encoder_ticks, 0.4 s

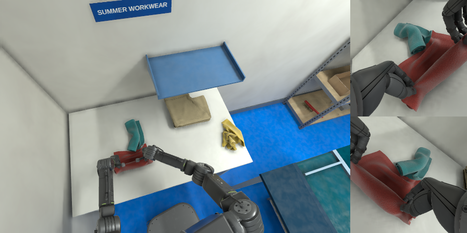R joints 39 6 -54 61 23 -65 56, 550 -2 51, -28 20 -94, 94 -12 -31, 5, tips 14 26 105, 17 43 106, 3 44 105, -10 39 102, -24 40 91. L joints 35 12 -27 58 29 -67 0, 579 160 54, -32 1 -95, -91 27 31, 1, tips 13 -27 105, 16 -41 105, 4 -41 105, -10 -39 102, -23 -40 92. Torso joints 871. Base. Camera 219 26 1214, 39 -26 -88, -46 -89 6
2488,2111,1435,2743,2312,1308,2683,5,14,26,105,17,43,106,3,44,105,-10,39,102,-24,40,91,2446,2187,1737,2704,2379,1286,2050,1,13,-27,105,16,-41,105,4,-41,105,-10,-39,102,-23,-40,92,871,0,0,2048

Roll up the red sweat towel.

2524,2074,1448,2621,2348,1356,2630,0,15,45,98,17,34,103,4,40,103,-10,38,102,-23,41,91,2515,2150,1722,2553,2397,1339,2013,0,15,-47,99,16,-32,101,4,-39,104,-10,-38,102,-23,-40,92,871,0,0,2048
